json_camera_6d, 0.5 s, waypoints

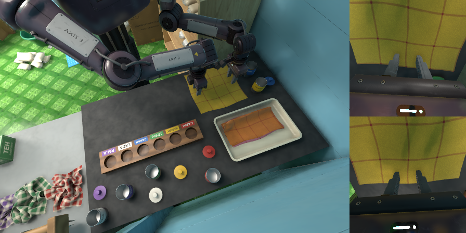R 112 -136 792, 9 42 90, 32 85 -43, 36. L 292 -198 803, 8 42 90, -32 -85 42, 36. Base. Camera 693, -8 -42 -91
{"right": {"position": [0.112, -0.136, 0.792], "rotation": [0.943, -0.327, 0.063, 0.322, 0.846, -0.426], "gripper": 0.036}, "left": {"position": [0.292, -0.198, 0.803], "rotation": [-0.945, 0.319, -0.067, -0.317, -0.850, 0.421], "gripper": 0.036}, "base": [0.000, 0.000, 0.000]}

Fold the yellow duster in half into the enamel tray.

{"right": {"position": [0.113, -0.132, 0.802], "rotation": [0.943, -0.327, 0.062, 0.322, 0.846, -0.426], "gripper": 0.036}, "left": {"position": [0.293, -0.193, 0.814], "rotation": [-0.945, 0.320, -0.066, -0.317, -0.849, 0.422], "gripper": 0.036}, "base": [0.000, 0.000, 0.000]}
